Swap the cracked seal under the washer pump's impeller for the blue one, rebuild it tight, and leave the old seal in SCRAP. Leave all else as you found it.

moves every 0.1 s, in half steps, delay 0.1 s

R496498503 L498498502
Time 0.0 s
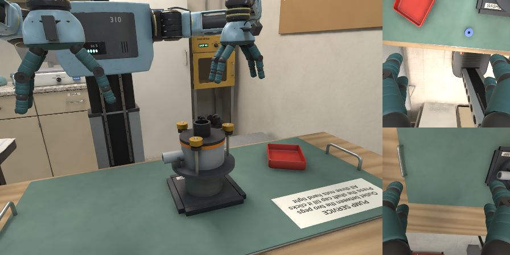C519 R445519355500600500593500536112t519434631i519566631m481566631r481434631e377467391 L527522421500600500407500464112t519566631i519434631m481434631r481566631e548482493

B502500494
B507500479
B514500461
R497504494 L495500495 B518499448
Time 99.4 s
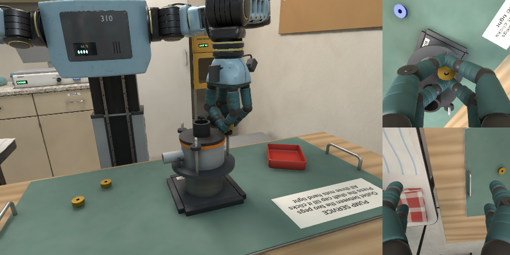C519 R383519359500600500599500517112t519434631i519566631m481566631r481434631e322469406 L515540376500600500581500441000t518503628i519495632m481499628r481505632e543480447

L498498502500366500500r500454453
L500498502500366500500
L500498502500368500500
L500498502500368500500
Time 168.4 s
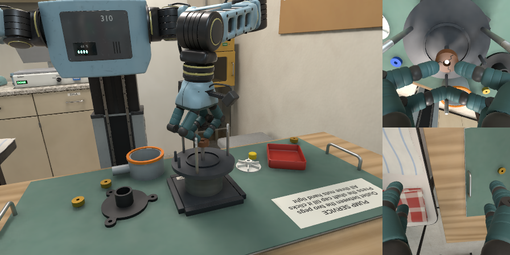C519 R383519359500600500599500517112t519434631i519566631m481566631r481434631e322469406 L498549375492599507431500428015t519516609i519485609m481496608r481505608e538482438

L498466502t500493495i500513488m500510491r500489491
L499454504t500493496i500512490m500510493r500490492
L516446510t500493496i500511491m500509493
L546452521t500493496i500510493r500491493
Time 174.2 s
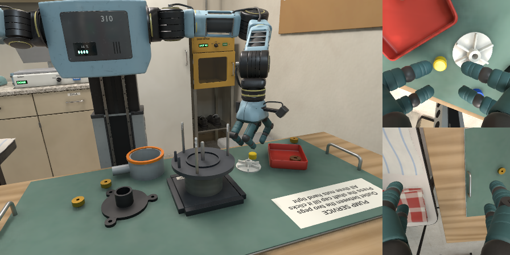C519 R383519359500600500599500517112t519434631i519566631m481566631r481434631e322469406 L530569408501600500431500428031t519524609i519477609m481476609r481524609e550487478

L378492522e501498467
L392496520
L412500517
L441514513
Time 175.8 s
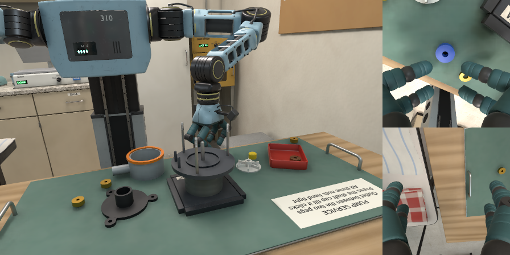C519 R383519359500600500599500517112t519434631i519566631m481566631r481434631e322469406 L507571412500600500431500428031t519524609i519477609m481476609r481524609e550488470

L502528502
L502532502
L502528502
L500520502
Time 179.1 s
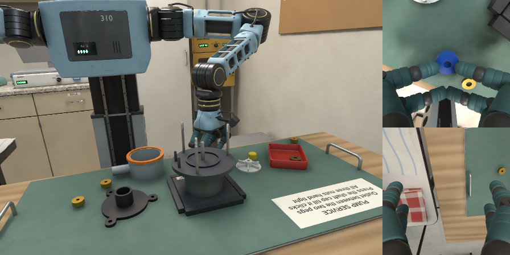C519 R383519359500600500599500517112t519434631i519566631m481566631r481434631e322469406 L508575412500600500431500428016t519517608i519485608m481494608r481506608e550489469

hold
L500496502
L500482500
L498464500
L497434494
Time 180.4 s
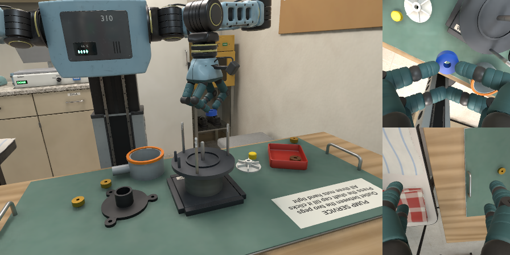C519 R383519359500600500599500517112t519434631i519566631m481566631r481434631e322469406 L503539394500600501431500428016t519517608i519485608m481495608r481506608e547480457

L466492382
L472520407
L480540436
L489550469
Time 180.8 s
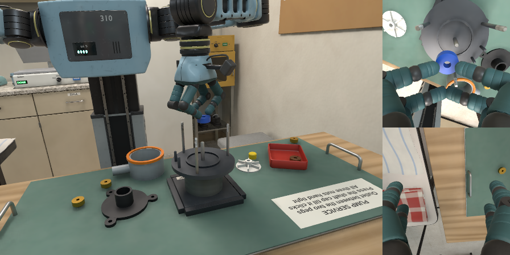C519 R382519359500600500599500517112t519434631i519566631m481566631r481434631e322469406 L498541377500600501431501428016t519517608i519485608m481495608r481506608e540480441

L496544488
L500528500
L500512502
hold
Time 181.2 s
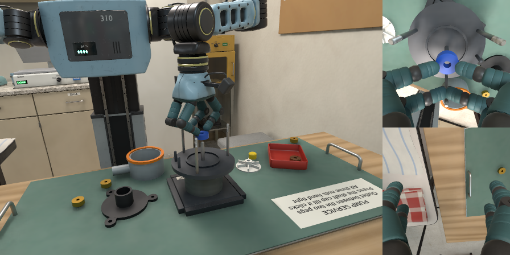C519 R383519359500600500599500517112t519434631i519566631m481566631r481434631e322469406 L498547375500600500431500428016t519517608i519485608m481495608r481506608e539482439

hold
L500500502
Lt500494497i500509495m500507495r500493495
L500506502t500494496i500509494
L500510502m500508495r500492495
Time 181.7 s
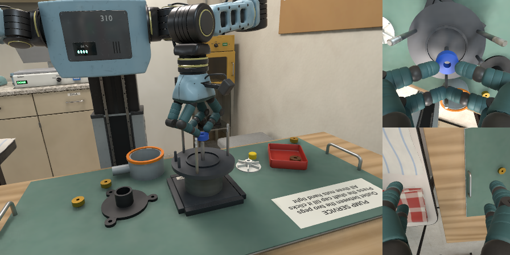C519 R382519359500600500599500517112t519434631i519566631m481566631r481434631e322469406 L498547375500600500431500428016t519517608i519485609m481495608r481506608e539482439

L500512502i500510494
L500512502
L498512502
L498512502
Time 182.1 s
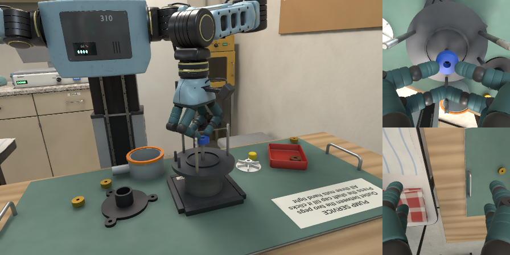C519 R382519359500600500599500517112t519434631i519566631m481566631r481434631e322469406 L498549375500600500431500428016t519517608i519485609m481495608r481506608e539483439

L500514502
L500516502
L500518502500500500500
L500520502
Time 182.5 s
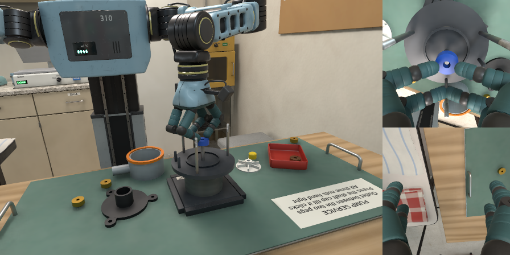C519 R382519359500600500599500517112t519434631i519566631m481566631r481434631e322469406 L498550375500600499431500428016t519517607i519484609m481495608r481506608e539483439

hold
Lt500495499i500511493r500492494
hold
hold
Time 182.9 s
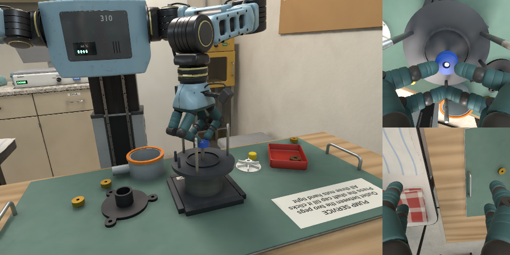C519 R382519359500600500599500517112t519434631i519566631m481566631r481434631e322469406 L498551375501600499431500427016t519516607i519484609m481495608r481506608e539484439

hold
L500516502e499500494
L500522502e497502494
L500526502e497504494
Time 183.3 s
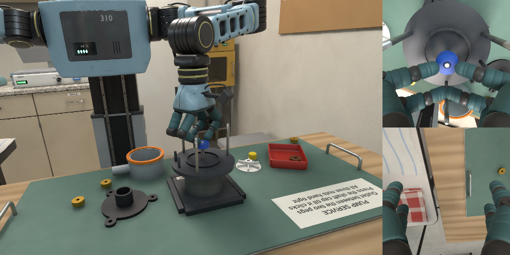C519 R382519359500600500599500517112t519434631i519566631m481566631r481434631e322469406 L498552375501600499431499427016t519517608i519485608m481495608r481506608e539483439

L500530502
L500532502
L500534502
L500534502
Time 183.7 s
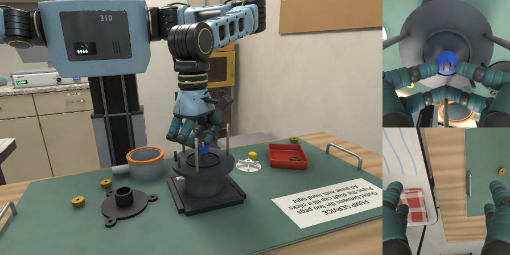C519 R382519359500600500599500517112t519434631i519566631m481566631r481434631e322469406 L498555375501600499431499428016t519517608i519485607m481495608r481506608e538484438

L500532502
L500530502
L500526502
L500524502
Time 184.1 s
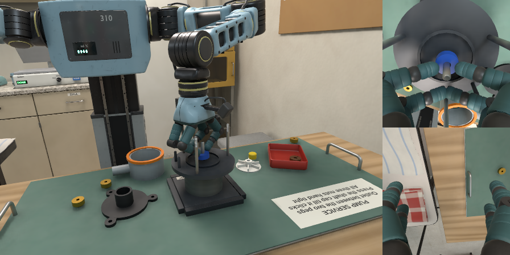C519 R382519359500600500599500517112t519434631i519566631m481566631r481434631e322469406 L498559375501600499431500427016t519517608i519485607m481495608r481506608e538485438

L500524502
hold
hold
hold
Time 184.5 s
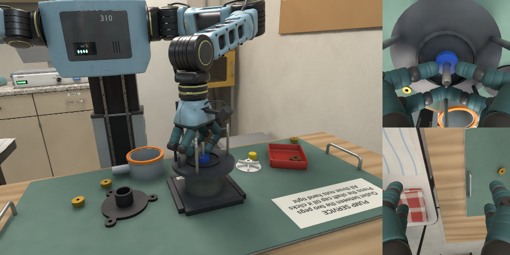C519 R382519359500600500599500517112t519434631i519566631m481566631r481434631e322469406 L498560375501600498431499427016t519517608i519484607m481495608r481506608e538486438

L501510504t500494497i500509496m500507494r500493494
L501506504
L501502504
L501500504t500496498i500507497m500505496r500495496
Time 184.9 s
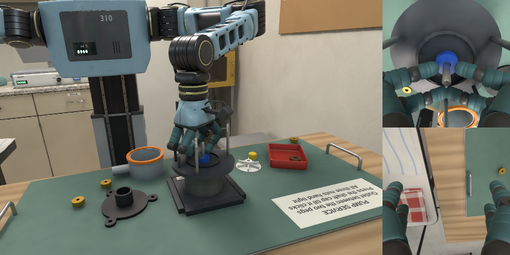C519 R382519359500600500599500517112t519434631i519566631m481566631r481434631e322469406 L498560375500600499431500428016t519517608i519484607m481495608r481506608e538486438

Lt500499499i500502499m500502499r500498499
Lt500501500i500499500m500499500r500501500
Lt500503500i500496500m500497500r500503500
L500500502t500505500i500494500m500495499r500505499
Lt500509503i500492502m500484500r500518500
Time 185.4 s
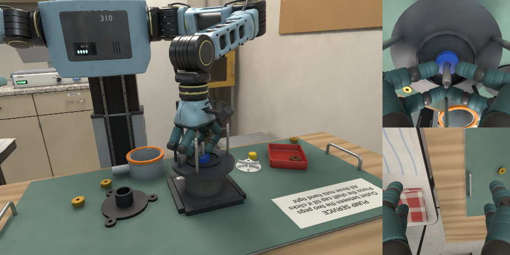C519 R382519359500600500599500517112t519434631i519566631m481566631r481434631e322469406 L498560375500600500431500428019t519518607i519483607m481492609r481508608e538486438

Li500495501r500520500
Lt500502501m500488501r500519500
Lr500515500
Lr500511501
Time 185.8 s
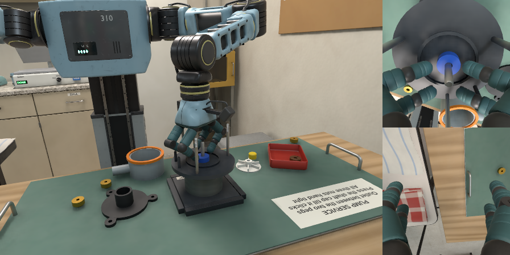C519 R383519359500600500599500517112t519434631i519566631m481566631r481434631e322469406 L498559375499600500431499428032t519525610i519477609m481478609r481523607e538486438

L496498501r500511502
L496482503
L496460503r500512503
L498430502r500507502
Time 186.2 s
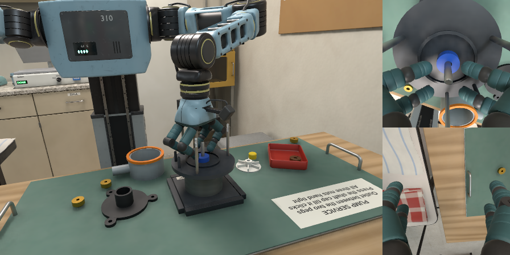C519 R383519359500600500599500517112t519434631i519566631m481566631r481434631e322469406 L498557375500600500431499428031t519524609i519477609m481477609r481525609e538485438

L499410508t500499500r500501501
L497410533t500498499i500503499m500503499r500496498
L493424564t500498500i500502501m500502500r500496500
L492454594t500498499i500503499m500503499r500497499
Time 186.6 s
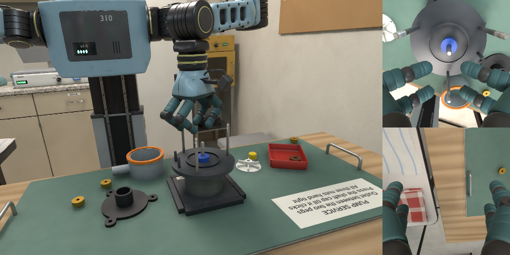C519 R382519359500600500599500517112t519434631i519566631m481566631r481434631e322469406 L497542379500600499431499428028t519523609i519478608m481478609r481523609e541480443

L489482613t500500501i500500501m500500501r500500501e532494568
L487516617t500499500r500499500e531504570
L488544609
L489574591
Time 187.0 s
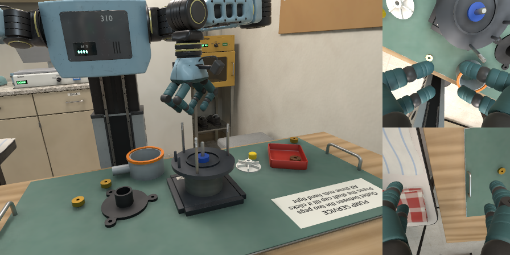C519 R383519359500600500599500517112t519434631i519566631m481566631r481434631e322469406 L496543398500600499431499428027t519521609i519478609m481478610r481522609e547481455

L493596572
L492604558m500501499
L493600550
L494586541
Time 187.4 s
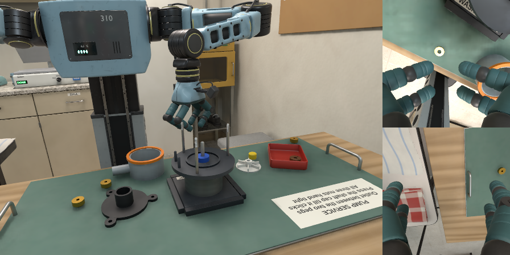C519 R383519359500600500599500517112t519434631i519566631m481566631r481434631e322469406 L494560409500600500431500428027t519521609i519478609m481478609r481522609e548486460

L497572533
L497556521
L498542510
L499524504
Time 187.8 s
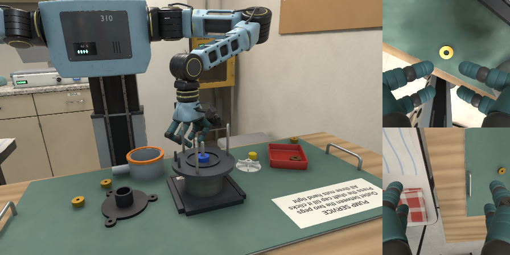C519 R383519359500600500599500517112t519434631i519566631m481566631r481434631e322469406 L494571413500600500431500428027t519521609i519478609m481479609r481522609e548490460

hold
hold
hold
L498514502
L498528502
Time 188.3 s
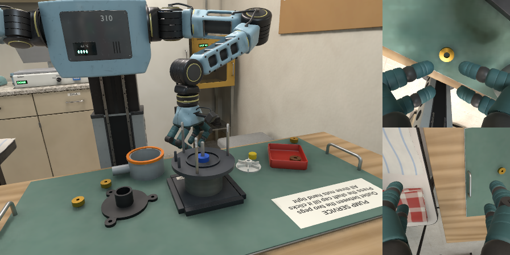C519 R383519359500600500599500517112t519434631i519566631m481566631r481434631e322469406 L494572413500600500431500428027t519521609i519478609m481479609r481522609e548490460

L500534502e493506483
L500528500
L500520500
L500514502
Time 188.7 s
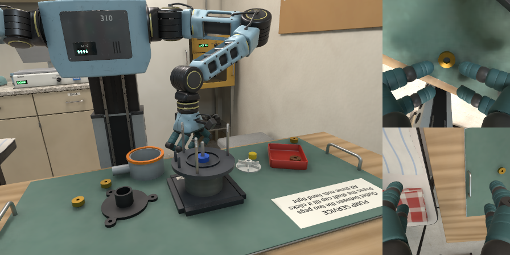C519 R383519359500600500599500517112t519434631i519566631m481566631r481434631e322469406 L494578413500600500431500428027t519521609i519478609m481479609r481522609e547491458

L500510502
hold
L498504502
hold
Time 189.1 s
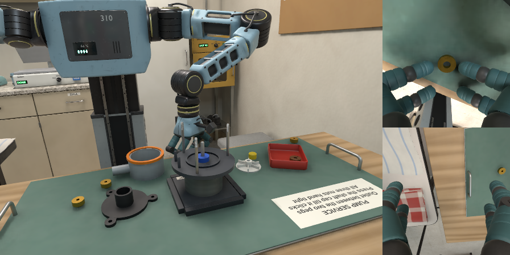C519 R383519359500600500599500517112t519434631i519566631m481566631r481434631e322469406 L494580413500600500431500428027t519521609i519478609m481479609r481522609e547492458

Lt500495500i500505500m500505500r500495500
hold
L500498502t500495500i500505500r500495500
Lt500495500i500505500m500505500r500495500
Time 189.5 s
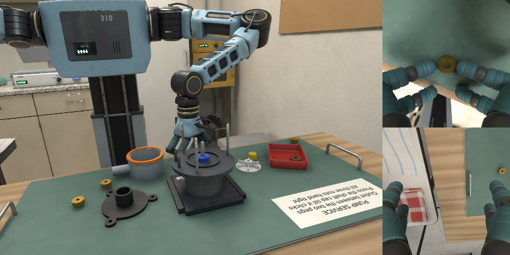C519 R383519359500600500599500517112t519434631i519566631m481566631r481434631e322469406 L494580413500600500431500428020t519518609i519481609m481482609r481518609e547492457

Lt500495500i500505500m500505500r500495500
Lt500495500i500505500m500505500r500495500
Lt500501500i500500499m500505500r500495500
Li500499500m500505500r500495500
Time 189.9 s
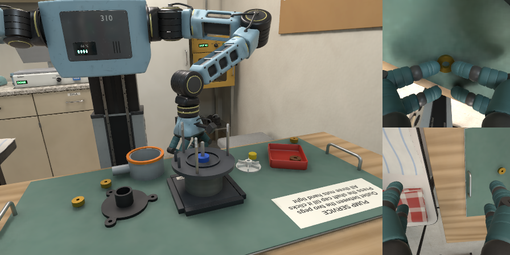C519 R382519359500600500599500517112t519434631i519566631m481566631r481434631e322469406 L494580413500600500431500428010t519512609i519486609m481488609r481512609e547492458

Lm500505500r500495500
Lm500505500r500495500
Lm500505500r500495500
Lt500498499i500503499m500501499r500499499
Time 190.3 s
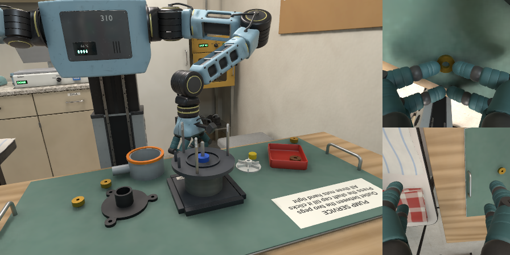C519 R383519359500600500599500517112t519434631i519566631m481566631r481434631e322469406 L494580413500600500431500428013t519515609i519485609m481493609r481507609e547492458

Lt500496498i500506497m500503497r500497496
Lr500496496
L498498502i500504498r500497497
L500494502t500497499i500505498m500503498r500496498
L500486502t500496498i500505497m500504497r500496497
L500480502i500506497r500495497
